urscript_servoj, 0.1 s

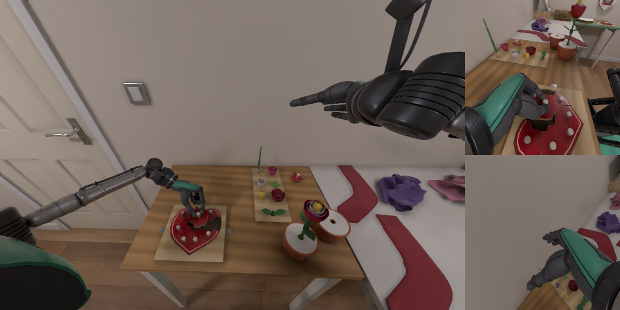R joints 83 49 -61 130 -147 83 -36, 517 -64 457, 63 67 -39, 71 -70 -6, 96, tips 15 -12 123, 21 106 124, 4 106 125, -13 107 122, -28 104 102. L joints 31 62 -44 88 119 -69 -37, 386 233 76, -50 -40 -77, -62 78 0, 2, tips 15 -35 125, 16 -59 126, 7 -44 66, -10 -41 59, -22 -41 54. Torso joints 310. Camera 113 23 580, 76 21 -61, 26 -97 -2
servoj([1.4477, 0.8508, -1.0666, 2.2697, -2.5615, 1.4471, -0.6326]) # right
rq_move(0) # right
set_thumb([0.015, -0.012, 0.123]) # right
set_index([0.021, 0.106, 0.124]) # right
set_middle([0.004, 0.106, 0.125]) # right
set_ring([-0.013, 0.107, 0.122]) # right
set_little([-0.028, 0.104, 0.102]) # right
servoj([0.5333, 1.0854, -0.7639, 1.5415, 2.0798, -1.2081, -0.6462]) # left
rq_move(250) # left
set_thumb([0.015, -0.035, 0.125]) # left
set_index([0.016, -0.059, 0.126]) # left
set_middle([0.007, -0.044, 0.066]) # left
set_ring([-0.010, -0.041, 0.059]) # left
set_little([-0.022, -0.041, 0.054]) # left
set_torso([0.310])

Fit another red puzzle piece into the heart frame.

servoj([0.5917, 1.0098, -0.7874, 1.4063, 2.0526, -1.3527, -0.7528]) # left
rq_move(255) # left
set_thumb([0.015, -0.043, 0.123]) # left
set_index([0.017, -0.052, 0.124]) # left
set_little([-0.021, -0.041, 0.053]) # left
